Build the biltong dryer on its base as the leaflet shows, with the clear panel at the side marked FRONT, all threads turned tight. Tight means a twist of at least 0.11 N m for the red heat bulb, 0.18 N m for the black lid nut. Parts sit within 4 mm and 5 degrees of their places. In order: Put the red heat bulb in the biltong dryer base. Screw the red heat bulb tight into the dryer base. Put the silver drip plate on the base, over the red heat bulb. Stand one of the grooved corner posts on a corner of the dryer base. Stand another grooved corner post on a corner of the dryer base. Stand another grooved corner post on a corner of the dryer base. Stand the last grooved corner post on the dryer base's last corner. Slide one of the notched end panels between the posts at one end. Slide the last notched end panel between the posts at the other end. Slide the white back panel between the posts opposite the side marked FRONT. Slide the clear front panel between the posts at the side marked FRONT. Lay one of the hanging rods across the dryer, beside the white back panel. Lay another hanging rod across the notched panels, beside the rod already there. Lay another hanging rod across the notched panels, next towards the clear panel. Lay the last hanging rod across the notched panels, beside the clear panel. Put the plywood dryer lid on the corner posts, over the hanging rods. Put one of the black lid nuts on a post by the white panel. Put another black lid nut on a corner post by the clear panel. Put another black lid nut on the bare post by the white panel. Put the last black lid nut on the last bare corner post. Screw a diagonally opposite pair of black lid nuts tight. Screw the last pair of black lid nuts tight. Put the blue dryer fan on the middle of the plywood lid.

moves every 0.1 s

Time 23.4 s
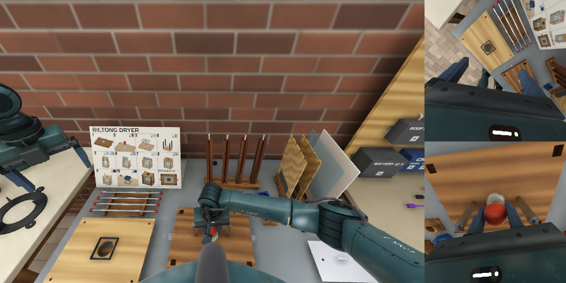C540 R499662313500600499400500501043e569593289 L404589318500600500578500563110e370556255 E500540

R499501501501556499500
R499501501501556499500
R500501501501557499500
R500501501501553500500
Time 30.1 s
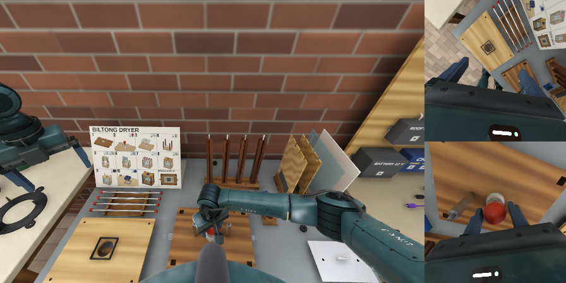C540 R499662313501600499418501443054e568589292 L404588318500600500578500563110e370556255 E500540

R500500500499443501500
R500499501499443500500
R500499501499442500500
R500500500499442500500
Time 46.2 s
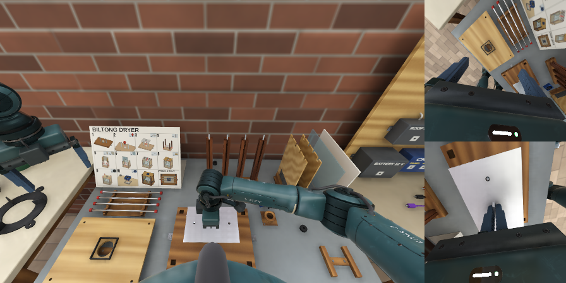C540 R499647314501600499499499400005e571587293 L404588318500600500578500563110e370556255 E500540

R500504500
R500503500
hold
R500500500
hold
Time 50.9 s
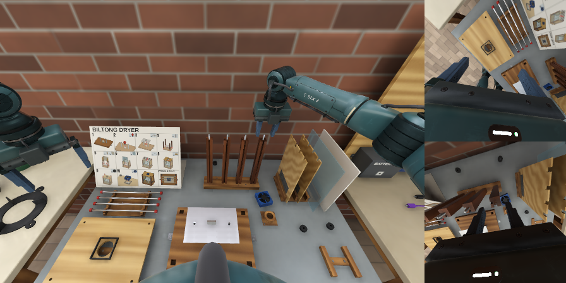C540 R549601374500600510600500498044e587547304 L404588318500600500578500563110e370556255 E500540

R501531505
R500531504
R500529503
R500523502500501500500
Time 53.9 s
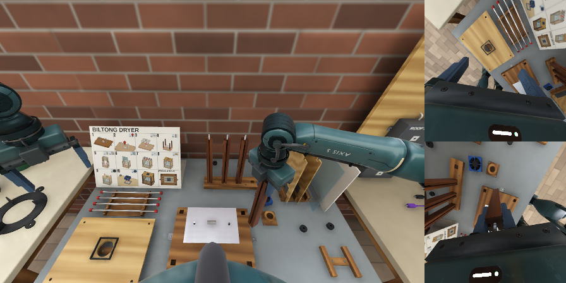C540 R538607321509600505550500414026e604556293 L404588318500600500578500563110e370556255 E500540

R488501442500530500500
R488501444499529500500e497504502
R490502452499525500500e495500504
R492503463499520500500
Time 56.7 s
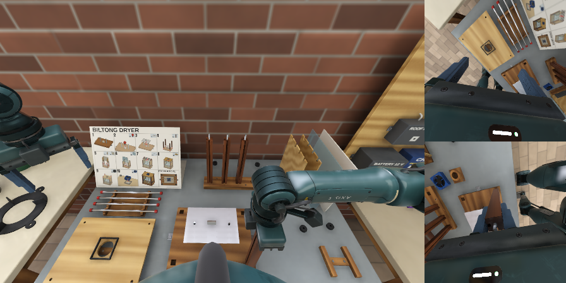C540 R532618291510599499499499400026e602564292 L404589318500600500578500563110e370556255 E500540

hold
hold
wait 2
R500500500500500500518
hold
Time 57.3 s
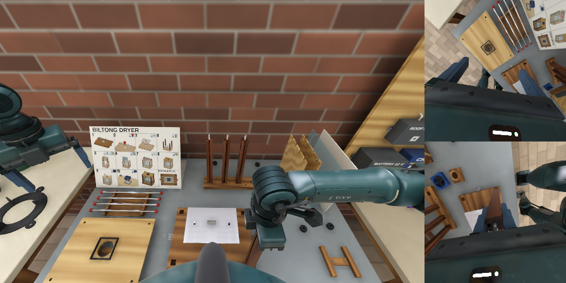C540 R532618291510599499499499400031e602564292 L404589318500600500578500563110e370556255 E500540

hold
hold
hold
hold
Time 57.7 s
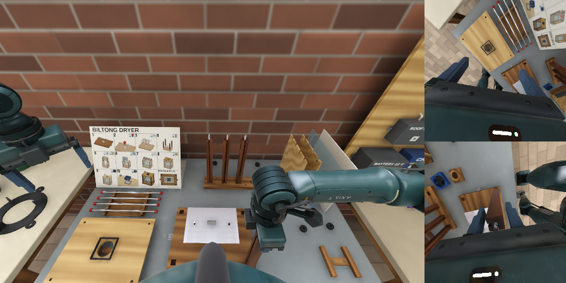C540 R532618291510599499499499400044e602564292 L404589318500600500578500563110e370556255 E500540

hold
R500498500
R500488500
R500474500
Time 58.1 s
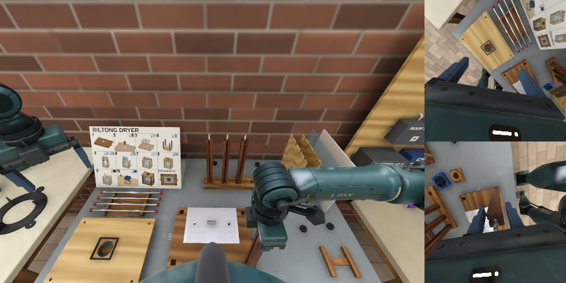C540 R532614291510599499498499400044e602563292 L404589318500600500578500563110e370556255 E500540

R499460500e501470510
R499452501500499500500e500456512
R498454507500496500500e499456509
R497463515500491500500e497460506
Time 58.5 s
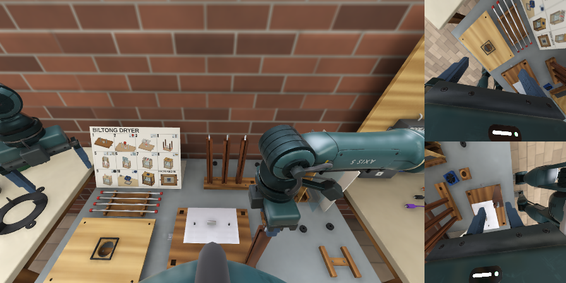C540 R531596293510600500503500400044e601548296 L404589318500600500578500563110e370556255 E500540

R494477530500484499500e494471507
R491488544500477499500e489484507
R489496552500472499500e488494508
R489499555500470499500e485499509
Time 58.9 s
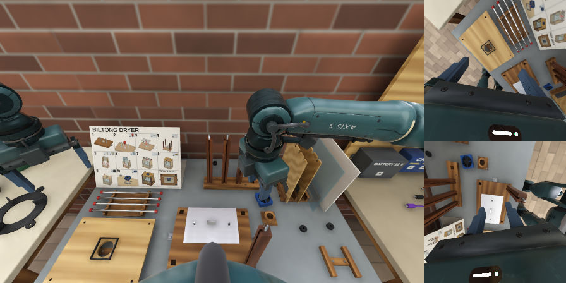C540 R527590313510599503538499408044e597539299 L404589318500600500578500563110e370556255 E500540

R489500557501469499500e484498509
R489501557501469500500
R488500558502469500500
R488500557502469500500
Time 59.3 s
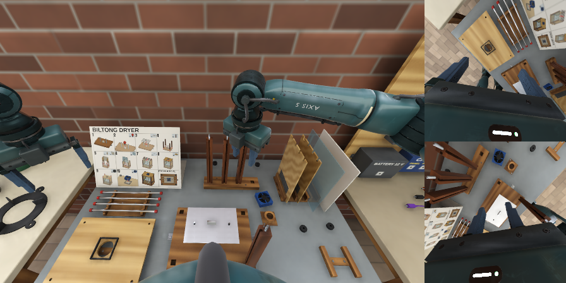C540 R522590337508599509576499435044e589538304 L404589318500600500578500563110e370556255 E500540

R488501557502469499500
R488501557502469499500
R488500556502469500500
R489501553502471500500
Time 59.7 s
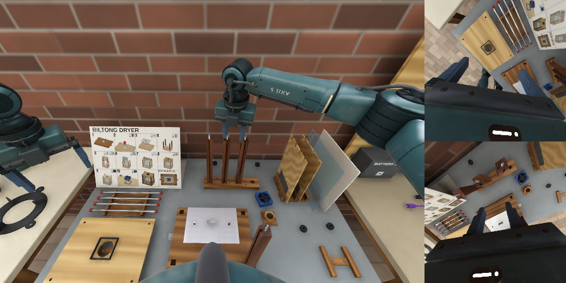C540 R518590359504599512595500470044e576538308 L404589318500600500578500563110e370556255 E500540

R491505543502476500500
R493510532502482500500
R496514519501490500500
R498516508501496500500
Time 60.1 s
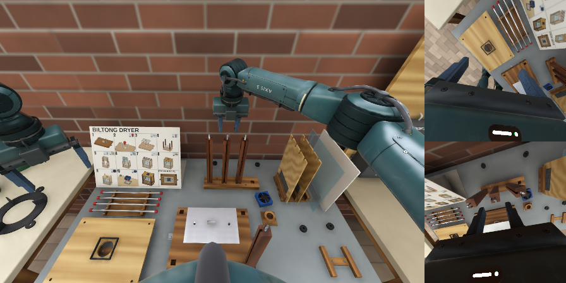C540 R515595374500599514600500498044e565540310 L404589318500600500578500563110e370556255 E500540

R499512502
hold
hold
hold
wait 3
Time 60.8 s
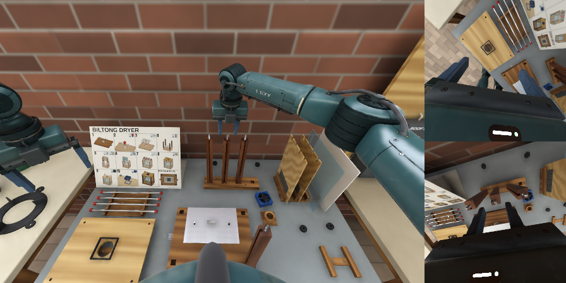C540 R514597374500599515600500498044e565542310 L404589318500600500578500563110e370556255 E500540

R501510502
R501521505
R501529506
R501531506500501500500
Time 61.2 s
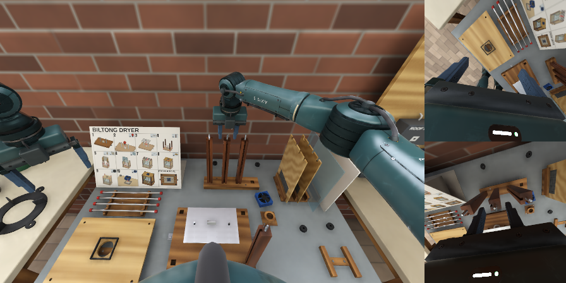C540 R514603375500599515600500498044e563545310 L404589318500600500578500563110e370556255 E500540

R500531505
R500529504
R501523503
R500516503
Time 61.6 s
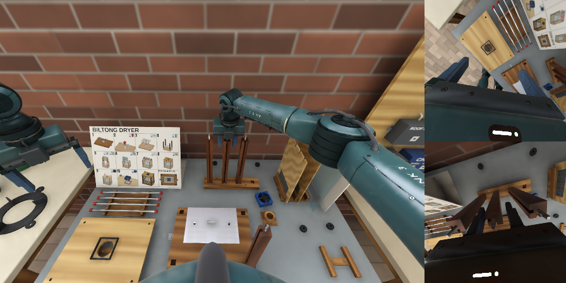C540 R515617377500599514600500497044e559552310 L404589318500600500578500563110e370556255 E500540

R499508502
hold
hold
R501500499500500500468
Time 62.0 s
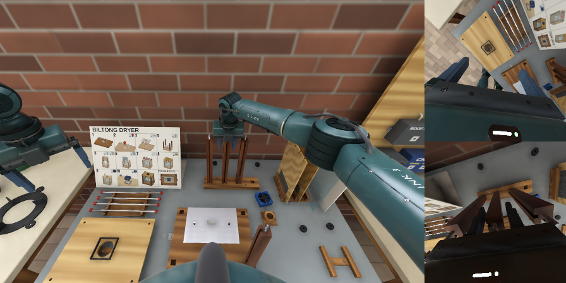C540 R515619378500599515600500497044e558553309 L404589318500600500578500563110e370556255 E500540

hold
R500500500
hold
hold
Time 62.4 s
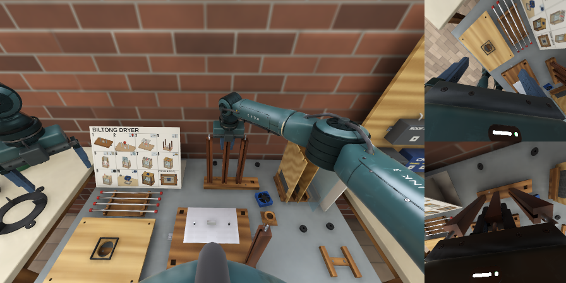C540 R515619377500599515600500497026e558553309 L404589318500600500578500563110e370556255 E500540

hold
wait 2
R500487500
R500474499500501500500
R499472495500504500500
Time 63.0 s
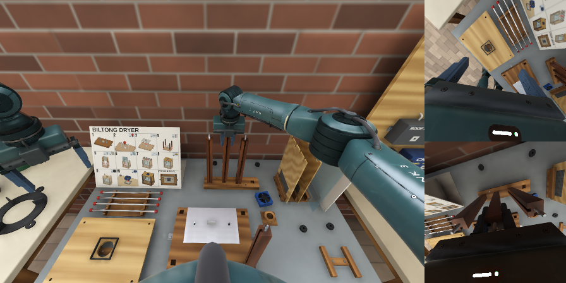C540 R515612377501599515600500496026e560550310 L404589318500600500578500563110e370556255 E500540

R497478489500509500500
R495488478500518500500
R493497468500526500500
R491501462500531500500
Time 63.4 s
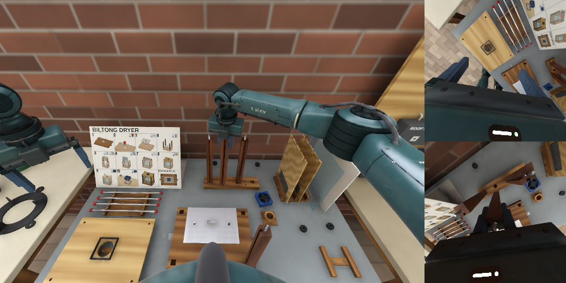C540 R512608366505599514594500466026e566547310 L404589318500600500578500563110e370556255 E500540

R489501459499534500500
R486501460499535500500
R481502463499535500500
R474501470500535500500
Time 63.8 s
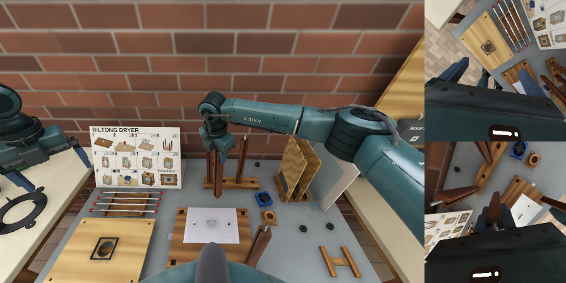C540 R506608351511599510569500428026e566547310 L404589318500600500578500563110e370556255 E500540

R467500476500536500500
R462500482500535500500
R459500486500535501500
R458500487500535501500
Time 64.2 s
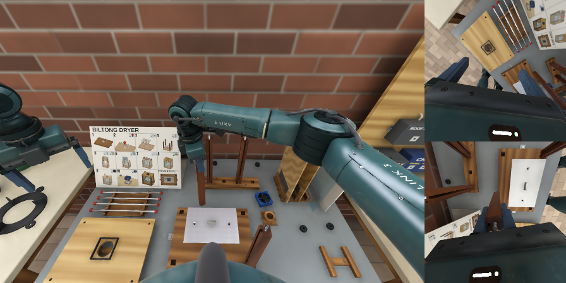C540 R491608343515599503522499403026e551549310 L404589318500600500578500563110e370556255 E500540

R458500486500534500500
R459500484500534500500
R464499481500535500500
R475499473500535500500
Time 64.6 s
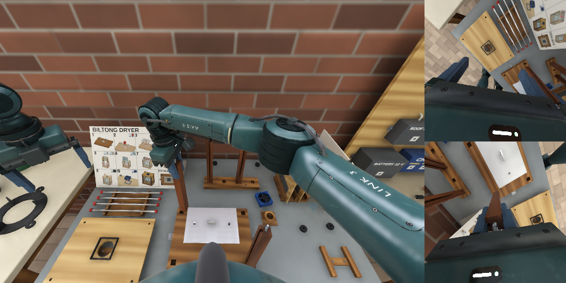C540 R473608335514599494470499405026e533550306 L404589318500600500578500563110e370556255 E500540

R485500466501535500500
R492500460501535500500
R496500457500535500500e513515502
R497500455499535500500
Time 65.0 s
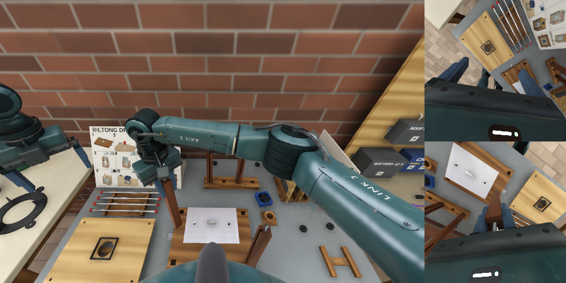C540 R468608316509599488422500438026e536554306 L404589318500600500578500563110e370556255 E500540

R497500455499535500500
R497500456499535500500
R497499458499533500500
R498500464499528500500
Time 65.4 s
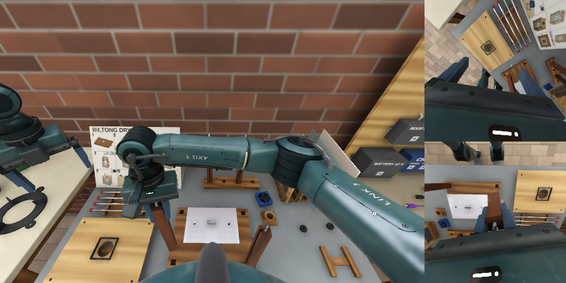C540 R467608299502599485403499478026e541561306 L404589318500600500578500563110e370556255 E500540

R498502472500522499500
R499508483500514499500
R499512491500508500500
R500509497
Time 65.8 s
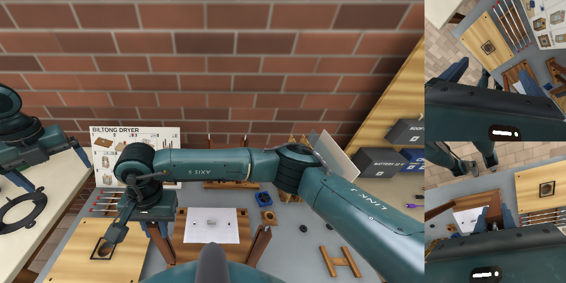C540 R466611291499599485400499501026e542565305 L404589318500600500578500563110e370556255 E500540

hold
hold
hold
R500499500
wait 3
R500501500
R500503500
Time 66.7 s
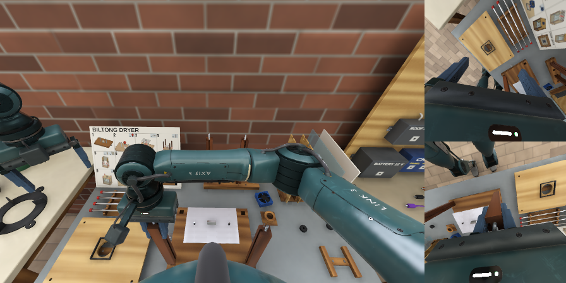C540 R466612291499599485400499502026e542565305 L404589318500600500578500563110e370556255 E500540

R500505499
R500506499
R500506500
R500505500
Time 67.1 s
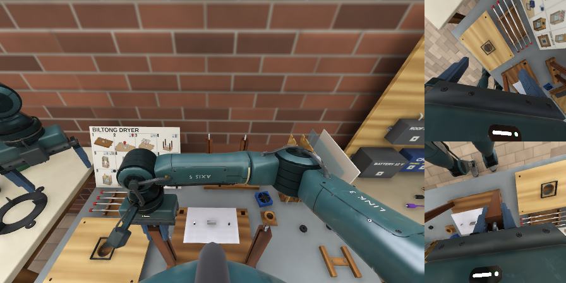C540 R466614290499599485400499502026e542566304 L404589318500600500578500563110e370556255 E500540

R501505500
R501505500
R500505500
R500506500
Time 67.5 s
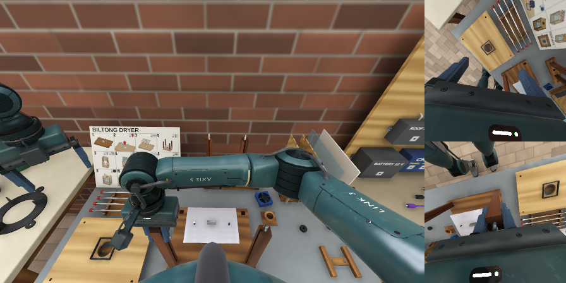C540 R467617290499599485400499502026e542567304 L404589318500600500578500563110e370556255 E500540

R500506500
R500505500
R500503500
R500500500
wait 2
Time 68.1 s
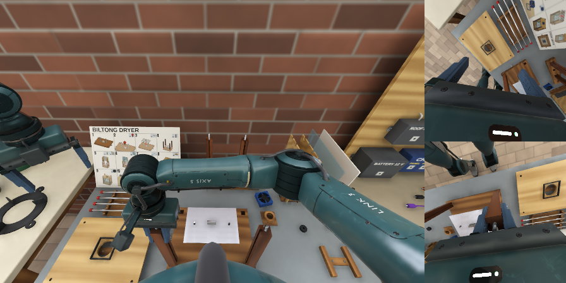C540 R467618291499599485400499502026e542568304 L404589318500600500578500563110e370556255 E500540

hold
hold
hold
R500500500500500500518
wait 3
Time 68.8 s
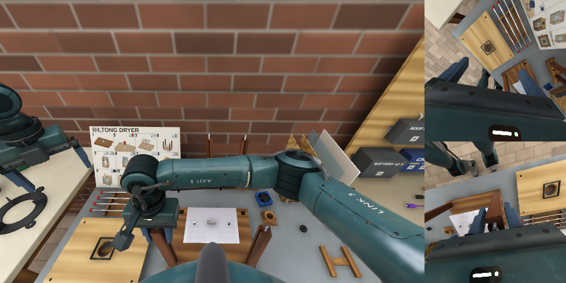C540 R467618290499599485400499502044e542568304 L404589318500600500578500563110e370556255 E500540

hold
hold
R500487500
R500473500
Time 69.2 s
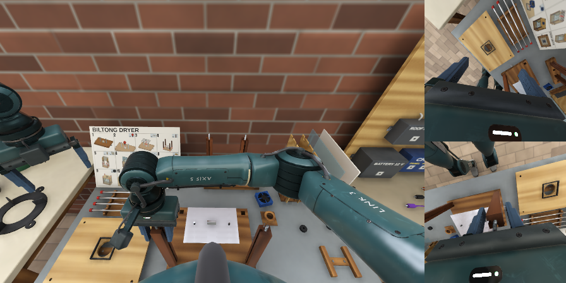C540 R467616290499599484400499502044e542567304 L404589318500600500578500563110e370556255 E500540

R499459500
R500451501e498466509
R503454507501500500500e502459510
R506463516502500500500e507461508
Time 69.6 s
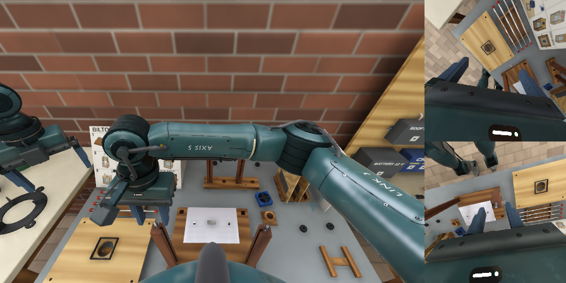C540 R467597292499599486400499502044e542553308 L404589318500600500578500563110e370556255 E500540

R511477530504500500500e514471506
R516489543506500500500
R519497551507500500500
R520499555508500500500
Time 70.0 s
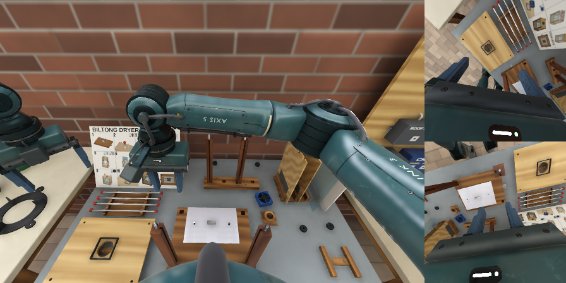C540 R473590309499600494400499502044e549544310 L404589318500600500578500563110e370556255 E500540

R521500556508500499500
R521500556509500499500
R521500556509500500500
R520500556509500500500
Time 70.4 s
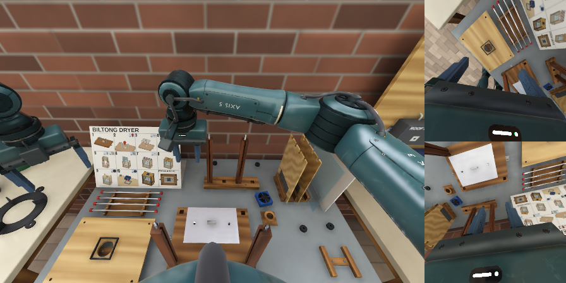C540 R484591337500600507400500501044e555542310 L404589318500600500578500563110e370556255 E500540

R521500556509500500500
R521500556509500500500
R520500554509500500500
R518501551508500500500
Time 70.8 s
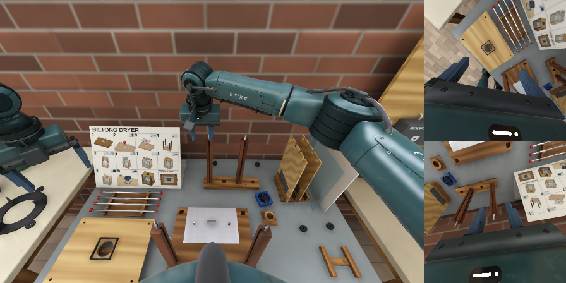C540 R493591361500598520400500501044e557540310 L404589318500600500578500563110e370556255 E500540

R515505542507500500500
R511510531506500500500
R506515517
R502516507
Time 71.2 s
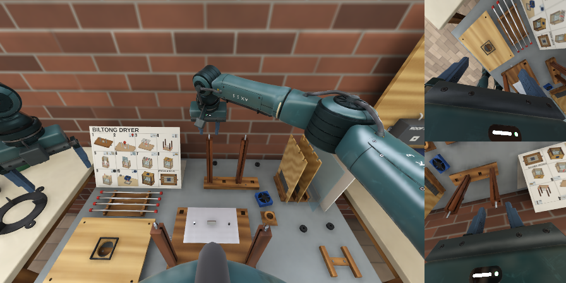C540 R497596372500597526400500501044e555542310 L404589318500600500578500563110e370556255 E500540

R499510502501500500500
hold
hold
hold
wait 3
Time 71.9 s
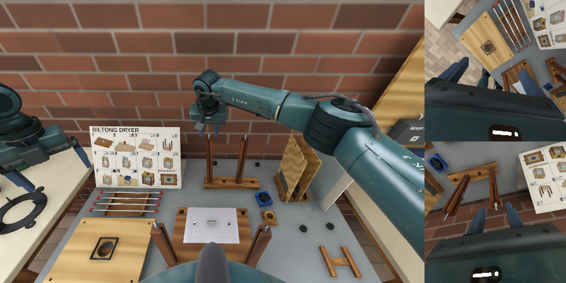C540 R497597373500596527400500501044e555543310 L404589318500600500578500563110e370556255 E500540

R500510503501500500500
R501520506502501500500
R501527507
R500530509501500500500
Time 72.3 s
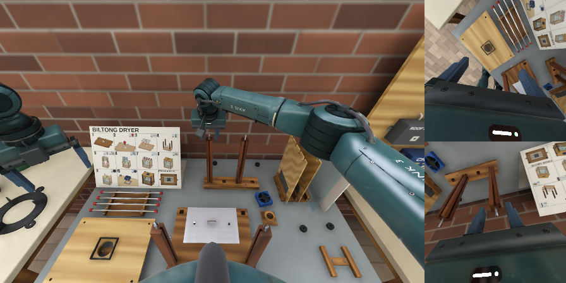C540 R497605374500596528400500502044e554547310 L404589318500600500578500563110e370556255 E500540

R500530509
R500528508
R501522507
R500515505
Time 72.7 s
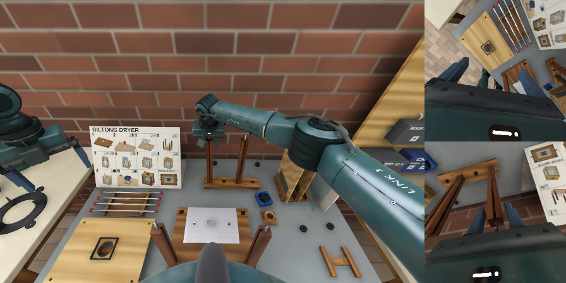C540 R497616378500596528400500502044e549553309 L404589318500600500578500563110e370556255 E500540

R500508503
hold
hold
R500499500501500500468
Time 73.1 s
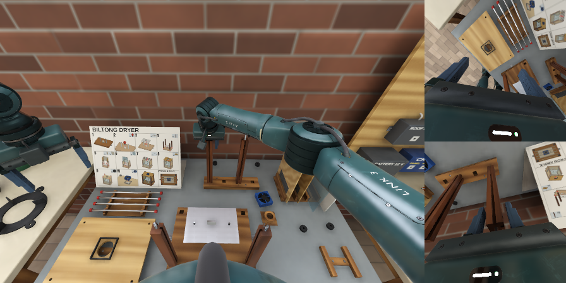C540 R497619379500596529400500502044e548554309 L404589318500600500578500563110e370556255 E500540

hold
hold
hold
hold
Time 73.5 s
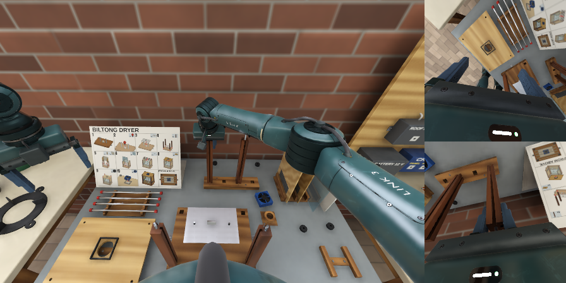C540 R497618379500596529400500502026e548554309 L404589318500600500578500563110e370556255 E500540

hold
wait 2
R500487500
R499474499
R497472496499496500500
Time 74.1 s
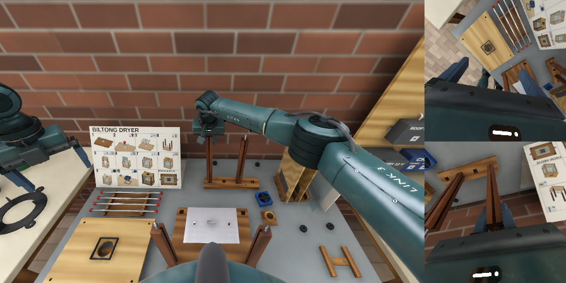C540 R497611378500596529400500501026e549551309 L404589318500600500578500563110e370556255 E500540

R493479491500490500500
R487490484500481500500
R481497477500473500500
R476500471500468500500
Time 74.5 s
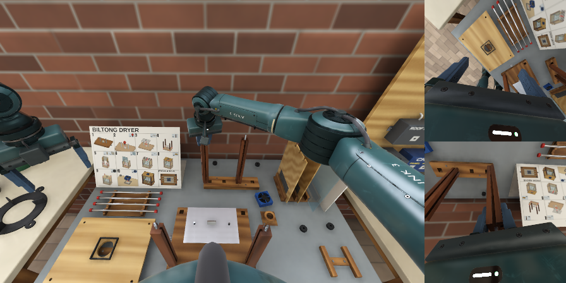C540 R490607370491596528405500469026e555549310 L404589318500600500578500563110e370556255 E500540

R475501468500466500500
R474501467499465500500
R475501468499465500500
R474501467499465500500
